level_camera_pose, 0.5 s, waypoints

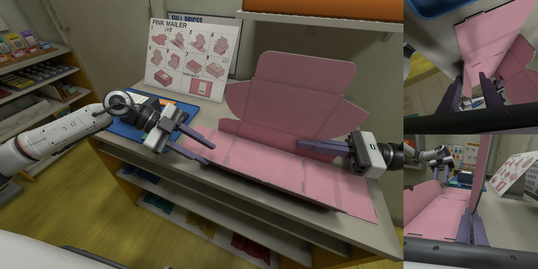R 297 361 327, -90 17 40, 41 0 91, 3. L 16 367 290, 82 54 -16, 38 -33 87, 40. Base. Head 16 45. Camera 1217, 0 71 71, 100 0 0
R574590332410517540541500591003 L504592322582554484538467587040 B500500500 E500500

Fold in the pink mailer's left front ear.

R574590332410517540541500591000 L519588328581556480539475589040 E499500
